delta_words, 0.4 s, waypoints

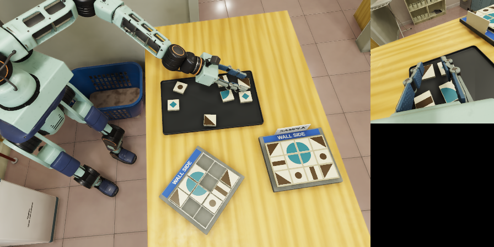R 142 817 565, 85 53 -3, -3 0 -100, 49. Base. Camera 880, -8 90 44, 100 9 0

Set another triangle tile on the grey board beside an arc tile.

R right 10 down 19 away 24 ccw 2
